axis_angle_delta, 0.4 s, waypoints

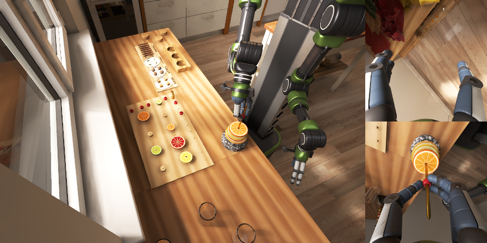R 491 226 1031, -11 26 -96, -93 -38 0, 9, tips 0 -14 145, 12 11 147, -12 13 147. L 289 477 717, 31 34 -89, -76 -47 -45, 126, tips 0 75 145, 12 -74 147, -12 -74 147. Base. Camera 959 524 1640, -33 -52 -79, -84 54 0

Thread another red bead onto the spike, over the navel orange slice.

right position: -0.2 0.1 -7.0; rotation: 0.92 0.39 0.00 2.1; gripper: 0.0; thumb: 0.0 0.3 -0.1; index: 0.0 -0.3 -0.2; middle: 0.0 -0.3 -0.1
left position: -0.1 0.1 0.0; rotation: 0.93 0.37 -0.02 0.3
base: 0.0 0.1 0.0
